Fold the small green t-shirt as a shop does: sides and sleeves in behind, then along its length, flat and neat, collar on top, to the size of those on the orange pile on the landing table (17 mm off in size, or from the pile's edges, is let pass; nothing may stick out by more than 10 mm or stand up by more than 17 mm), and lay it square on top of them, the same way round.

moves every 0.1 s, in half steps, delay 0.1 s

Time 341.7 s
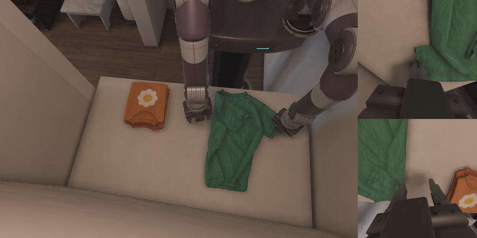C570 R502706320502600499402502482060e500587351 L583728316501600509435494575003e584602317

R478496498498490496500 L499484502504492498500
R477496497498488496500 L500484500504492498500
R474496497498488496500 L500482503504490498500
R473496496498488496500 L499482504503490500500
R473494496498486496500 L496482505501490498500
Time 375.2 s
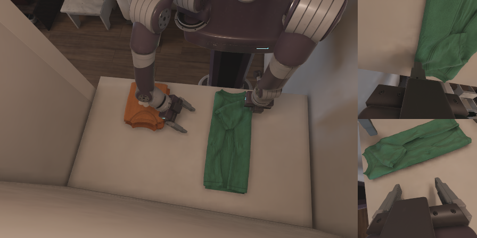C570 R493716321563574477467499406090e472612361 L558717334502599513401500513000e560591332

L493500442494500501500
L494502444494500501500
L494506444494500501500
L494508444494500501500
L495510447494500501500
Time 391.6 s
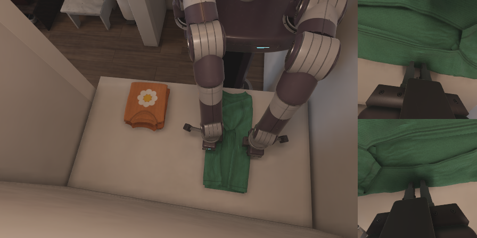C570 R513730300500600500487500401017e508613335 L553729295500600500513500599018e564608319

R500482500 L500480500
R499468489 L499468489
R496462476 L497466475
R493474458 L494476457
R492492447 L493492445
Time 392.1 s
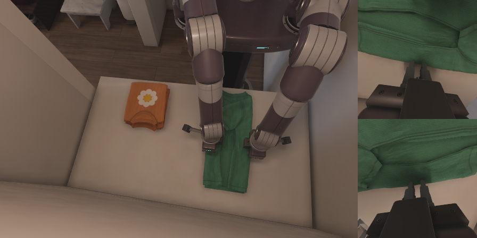C570 R512723296500600500487500401017e507609336 L553723291500600500513500599018e565604320

R494512454 L494512454
R497526469 L497526472
R500532487 L500530487
R500530500 L501528498
R500526503 L500524503
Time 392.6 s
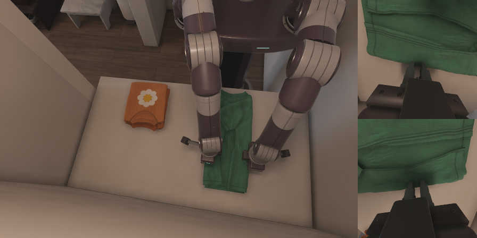C570 R511728287500600501487501401017e506618331 L552728282500600501513499599018e566613317

R500518500 L499516502
L499510502
R500508503
hold
R500504503 L502504501
R500494503 L502494501
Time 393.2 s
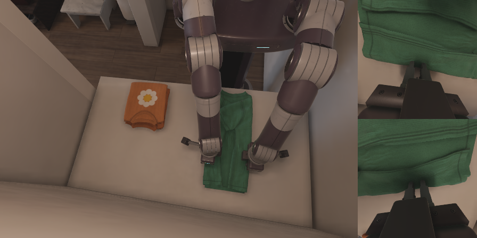C570 R511730287500600500487500401017e506619331 L551729282500600501513500599018e565614317

R500482500 L500482500
R499468489 L499470489
R496462479 L496464479
R497474485 L498476483
R499492494
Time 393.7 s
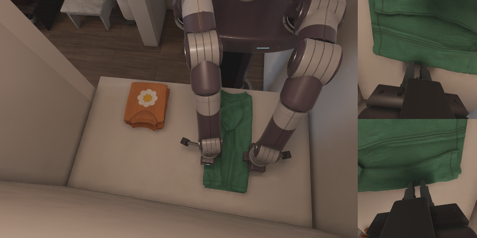C570 R511724285500600500487500401017e506615331 L551724280500600500513500599018e566611317

hold
hold
hold
hold
R495498475497498500500 L496498476496500499500
R494500451494498501500 L494498451493500499500
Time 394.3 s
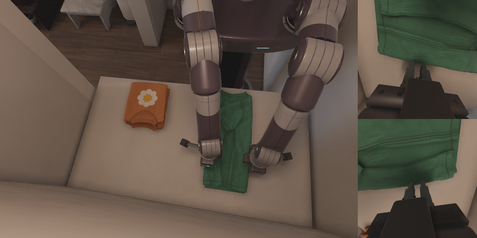C570 R511723283500600500487500401017e506615331 L551723278500600500513500599018e566610317

R494512454 L495512452
R496526471 L497526469
R497532487 L499530489
R500530497 L500526497
R502524501 L500522503
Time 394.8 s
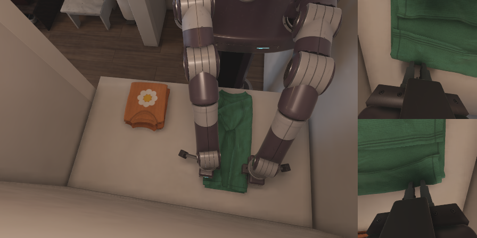C570 R509728274500600498488498401017e505624328 L550727269500600498513502599018e566619315

R502518501 L500516503
R500510503 L500510503
hold
hold
L502502501
R500494503 L502492501
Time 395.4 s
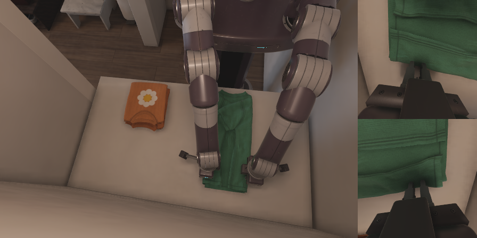C570 R510730274500600498488498401017e505627327 L550729269500600498513502599018e566622315

R500480500 L500480500
R499468489 L499468489
R496462476497500500500 L497464475
R494472457494500501500 L494476457494500501500
R495490447492500501500 L495492447492498501500
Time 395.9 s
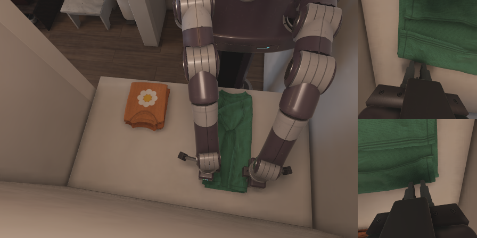C570 R509723270500600496488496401017e505623327 L549723265500600497513503599018e567619315

R496512455 L496512455493498499500
R497526472 L496526471
R497532487497500500500 L497532487
R500532497 L500528497
R500526500 L500522503
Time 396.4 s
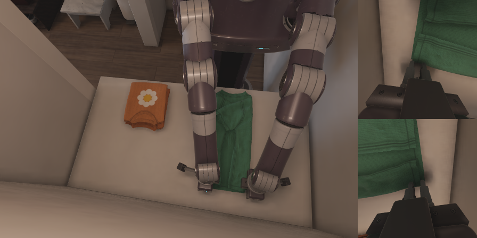C570 R508727261499600493488493401017e504634325 L548727256500600493512507599018e567630314

R500518503 L500516503
R499508502 L500508500
R500508503
hold
R500506503 L500502503
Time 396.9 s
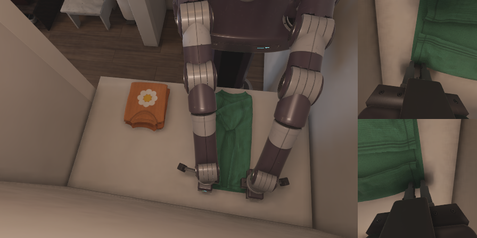C570 R508730261499600493488493401017e504637325 L548729256500600493512507599018e567633314

R500496503 L500492503
R500482503 L500480503
R500468503 L500468500
R500458503 L500462503
R500460503 L500462503
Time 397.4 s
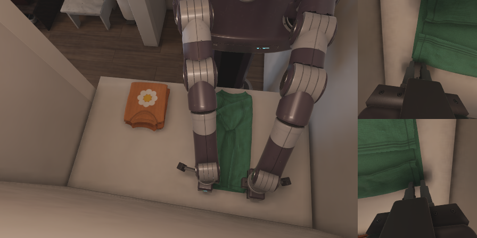C570 R508725262499600493488493401017e504633325 L548725256500600493512507599018e567629314

R499466502 L499466502
R499480502 L500482500
L502494501
hold
hold
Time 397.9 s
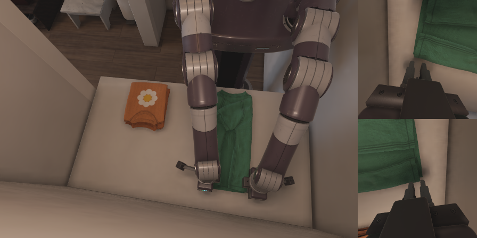C570 R508719262499600493488493401017e504626325 L548719256500600493512507599018e567623314

R504502498499500502503 L496502502499500502503
R505504494497500500509 L490504500496502502507
R506508492494500501500 L487506497
R506508492494500501506 L487508494496500502505
R506510492494502501500 L487510494494500501500
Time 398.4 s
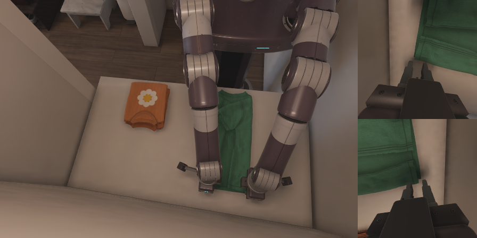C570 R509720260499600490488490401032e505628325 L546720256499600491513509599030e566623314

R505512491494502501500 L488510495493500502504
R502514494494500501500 L490512497
R501514496 L490512497496500502500
R501514498497500500500 L491514498494500501500
R500516500497500500500 L496516499
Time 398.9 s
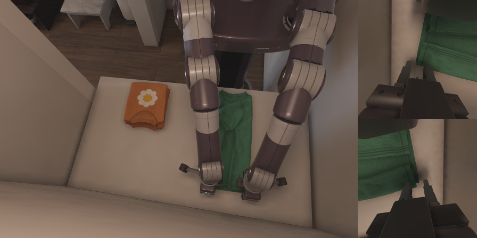C570 R510723258498599487487486402032e505631325 L543722254498599487513514598034e565626315

R498516499 L497518500
R498516499497500500500 L498518499
R500514500 L498514499
R502510501 L499512502497500500500
R502506501 L499506502
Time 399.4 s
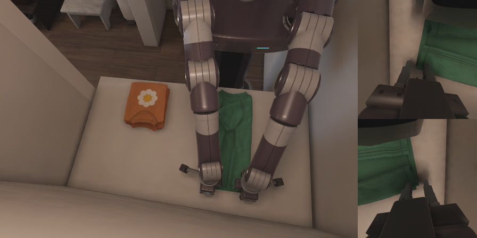C570 R510727257498599485487485402032e506634325 L542727253498599485513515598034e564630315

hold
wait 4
R497500503
hold
R500500503
hold
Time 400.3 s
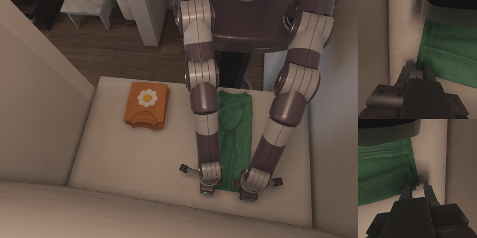C570 R510728258498599485487485402032e505634325 L542727253498599484513516598034e564630315

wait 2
R499502502 L502502501
R499504502 L502504501
R500504500 L500506500
R502506501 L499506502
hold
R500504503 L500504503
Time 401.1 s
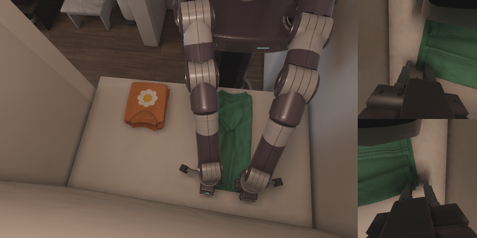C570 R510728257498599485487485402032e505635325 L542728253498599484513516598034e564631315

R500504500 L502504501
R500506500 L502504501
R500506500
hold
L500504500
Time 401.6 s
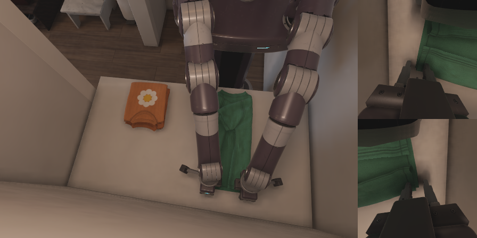C570 R510729257498599485487485402032e505637325 L542728253498599484513516598034e564632315

hold
R499506504500500500500 L500504503502500501500
R501506506 L501504506503500500500
R501506508503500500500 L501504508
R501506511504500501500 L501506508503500500500
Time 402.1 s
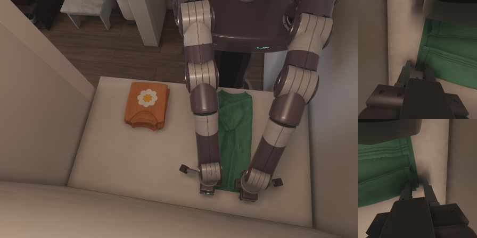C570 R510729257498599485487485402032e505636325 L542729253497599486513515598034e564633315

R501506511504500501503 L502506510504500498500
R501506511506500499500 L503506513504500498500
R500506513 L501506514506500499500
R500508513506500499500 L501506514506500499500
R501508514506500499500 L503506513506500499500
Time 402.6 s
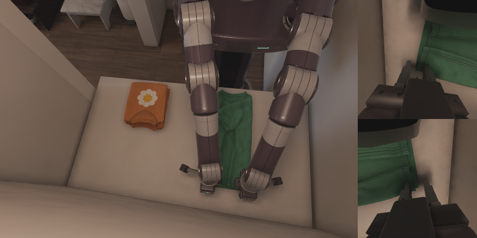C570 R510729259498599489487489401035e505636325 L542729255498599489513511599034e564633315

R503506515506500499500 L503506513506500499500
R503506515506500499500 L501506514506500499500
R501506514506500499500 L503506515507500498500
R501508514506500499500 L503506515507500498500
R501506514506500499500 L501504514506500499500
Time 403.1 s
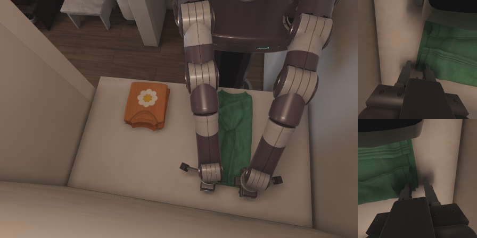C570 R510729262499600494487494401035e505636325 L543729258499600495513506599034e564633315

R502506517506500499500 L501506514506500499500
R500506516506500499500 L503506513506500499500
R501506514507500501500 L503504513506500499500
R501506514507500501500 L501504514506500499500
R503506513506500499500 L501506514506500499500
